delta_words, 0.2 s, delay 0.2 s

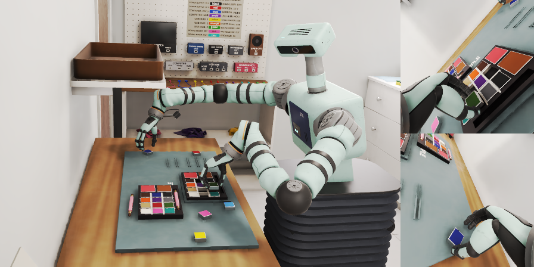R -179 578 1586, 0 100 0, -65 0 -76, 47, tips 13 9 105, 18 69 105, 3 69 106. L 71 578 1256, 0 100 0, 99 0 13, 27, tips 13 -18 105, 17 -57 106, 3 -58 105. Base. Camera 626, 2 31 95, 100 -5 0

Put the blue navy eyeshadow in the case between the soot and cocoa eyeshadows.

R down 8 away 1 close 9t500505500i500495500m500495500 L left 1 down 3 tipaway 1 tipright 1 close 15t501494499i500505499m500501499 B500500500
